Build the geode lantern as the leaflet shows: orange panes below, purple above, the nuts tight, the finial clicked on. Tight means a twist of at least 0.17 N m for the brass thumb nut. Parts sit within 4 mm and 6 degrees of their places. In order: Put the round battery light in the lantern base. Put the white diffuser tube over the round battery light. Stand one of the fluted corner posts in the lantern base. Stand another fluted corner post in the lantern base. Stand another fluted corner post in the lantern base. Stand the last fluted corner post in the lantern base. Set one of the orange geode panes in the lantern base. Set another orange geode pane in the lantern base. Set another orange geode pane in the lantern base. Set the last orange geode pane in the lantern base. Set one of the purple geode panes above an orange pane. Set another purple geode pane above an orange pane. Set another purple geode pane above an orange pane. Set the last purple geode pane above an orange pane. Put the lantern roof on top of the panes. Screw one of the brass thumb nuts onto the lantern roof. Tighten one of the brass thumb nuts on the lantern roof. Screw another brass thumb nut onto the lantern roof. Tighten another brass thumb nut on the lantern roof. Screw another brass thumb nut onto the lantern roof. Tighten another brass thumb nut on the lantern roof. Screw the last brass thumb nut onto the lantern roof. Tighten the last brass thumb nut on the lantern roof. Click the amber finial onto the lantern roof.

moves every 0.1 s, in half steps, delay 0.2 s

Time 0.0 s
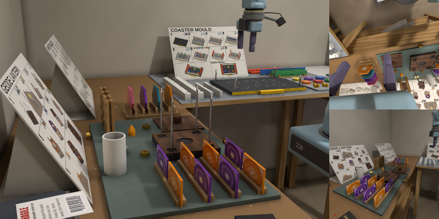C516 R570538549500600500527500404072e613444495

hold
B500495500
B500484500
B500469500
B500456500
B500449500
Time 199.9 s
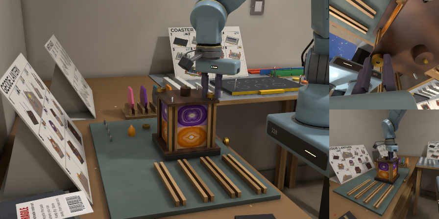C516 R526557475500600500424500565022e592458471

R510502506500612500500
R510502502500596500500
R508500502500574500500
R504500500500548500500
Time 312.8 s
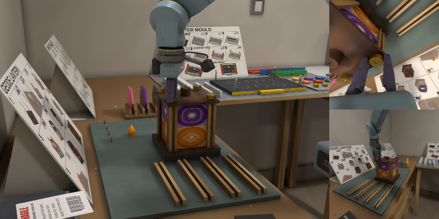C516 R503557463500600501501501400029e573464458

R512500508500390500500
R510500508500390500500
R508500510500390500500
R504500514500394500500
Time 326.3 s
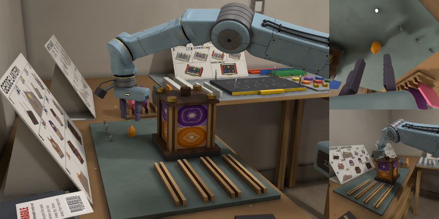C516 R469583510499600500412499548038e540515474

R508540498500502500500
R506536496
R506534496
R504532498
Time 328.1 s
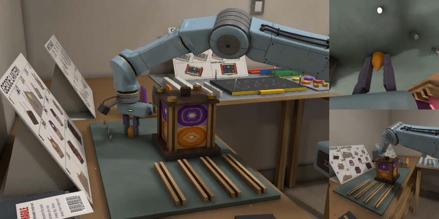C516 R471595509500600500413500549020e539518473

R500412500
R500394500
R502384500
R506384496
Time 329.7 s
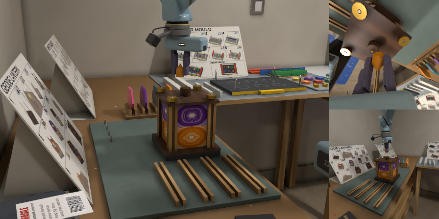C516 R509545484500600500412499548020e575463448

R502504500
hold
hold
R500506500
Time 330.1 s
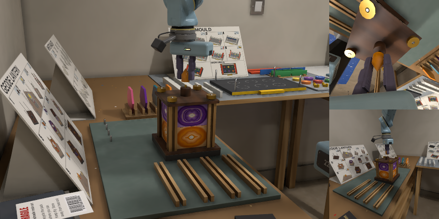C516 R510547484500600500412500548020e575463448

R500514502
R500516502
R500512500
R500508500
hold
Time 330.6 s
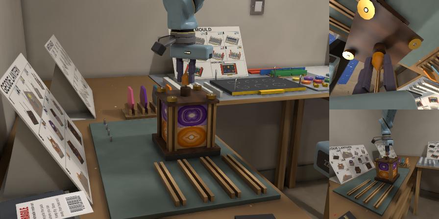C516 R510550484500600500412500548020e574464448

R500500500
hold
hold
R500504500
R500508500
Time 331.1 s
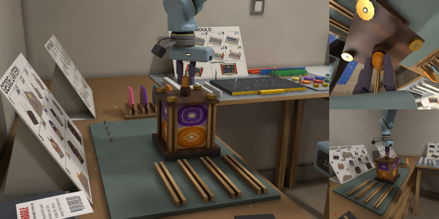C516 R510550484500600500412500548020e574464448

R500508500
R500508500
R500508500
hold
hold
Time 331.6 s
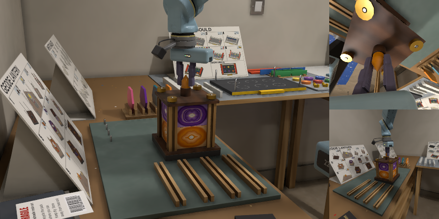C516 R510551484500600500412500548020e574464448

R500502500
R500498498
R500496498
hold
hold
R500500500
hold
hold
hold
R500500500500500500524
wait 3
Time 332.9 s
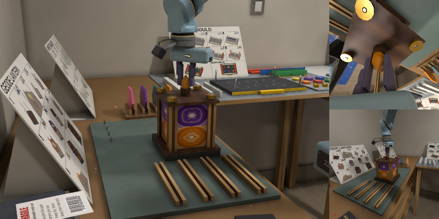C516 R510551484500600500412500548024e574464448

hold
hold
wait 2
R498478500500500500527
R496452502
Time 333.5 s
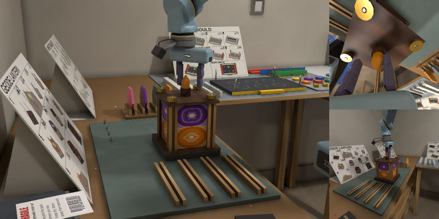C516 R510551484500600500412500548044e574464448

R504426502
R514414504
R534412508
R548422513
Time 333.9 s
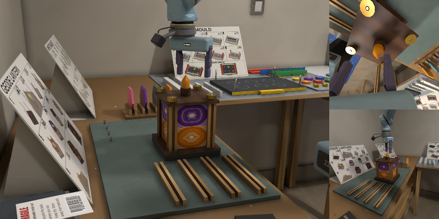C516 R511539484500600500412500548071e580460449

R548442513
R538458510
R522480506
hold
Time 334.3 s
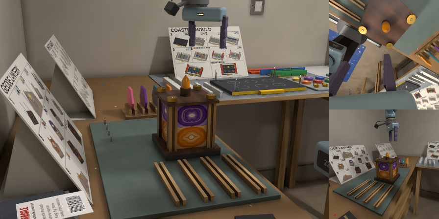C516 R520524487500600500412499548071e591453451

hold
R498500498
hold
R500500500
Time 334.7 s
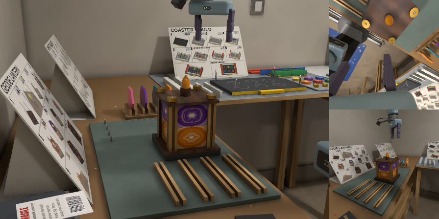C516 R522522488500600500412500548071e592453451

hold
hold
hold
hold
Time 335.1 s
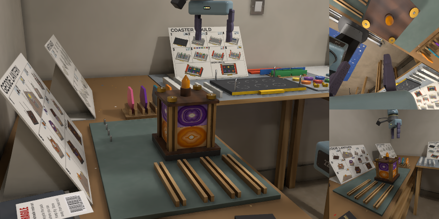C516 R522522488500600500412500548071e592453451

hold
hold
hold
hold
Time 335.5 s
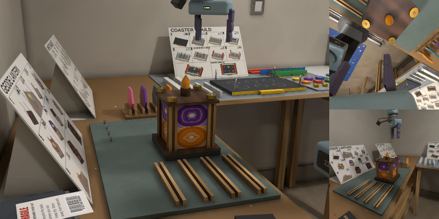C516 R522522488500600500412500548071e592453451

done
